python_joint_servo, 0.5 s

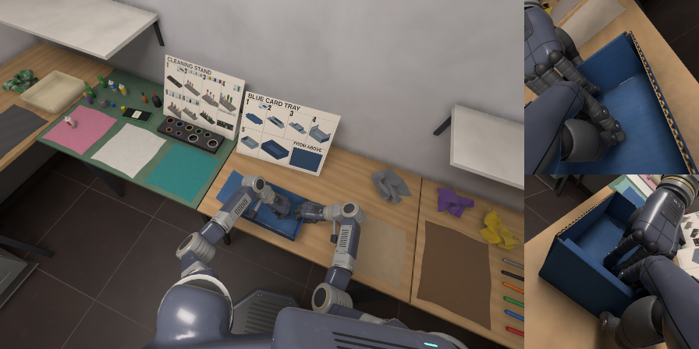R joints -37 30 49 69 24 -89 -90, 487 -17 25, 3 16 -99, 14 98 16, 9, tips 16 39 121, 21 63 124, 5 63 124, -12 62 121, -27 62 109. L joints 31 40 -61 63 73 -75 -80, 486 81 16, 1 -5 -100, 6 100 -5, 0, tips 14 -51 121, 22 -45 124, 5 -50 124, -12 -51 122, -28 -53 109. Torso joints 599. Base. Camera 96 121 1004, 50 7 -86, 21 -98 5
right.servo_j([-0.647, 0.530, 0.861, 1.200, 0.411, -1.558, -1.578])
right.gripper.move(0.009)
right.move_thumb(0.016, 0.039, 0.121)
right.move_index(0.021, 0.063, 0.124)
right.move_middle(0.005, 0.063, 0.124)
right.move_ring(-0.012, 0.062, 0.121)
right.move_little(-0.027, 0.062, 0.109)
left.servo_j([0.540, 0.695, -1.070, 1.098, 1.282, -1.314, -1.397])
left.gripper.move(0.000)
left.move_thumb(0.014, -0.051, 0.121)
left.move_index(0.022, -0.045, 0.124)
left.move_middle(0.005, -0.050, 0.124)
left.move_ring(-0.012, -0.051, 0.122)
left.move_little(-0.028, -0.053, 0.109)
torso.move(0.599)
base.move(0.000, 0.000, 0.000)

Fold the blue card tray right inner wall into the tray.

right.servo_j([-0.635, 0.521, 0.863, 1.232, 0.417, -1.596, -1.579])
right.gripper.move(0.000)
right.move_thumb(0.017, 0.057, 0.114)
right.move_index(0.020, 0.044, 0.116)
right.move_middle(0.005, 0.056, 0.121)
right.move_ring(-0.012, 0.058, 0.120)
left.servo_j([0.534, 0.681, -1.080, 1.060, 1.270, -1.302, -1.422])
left.move_thumb(0.018, -0.074, 0.109)
left.move_index(0.019, -0.034, 0.118)
left.move_middle(0.005, -0.041, 0.120)
torso.move(0.598)
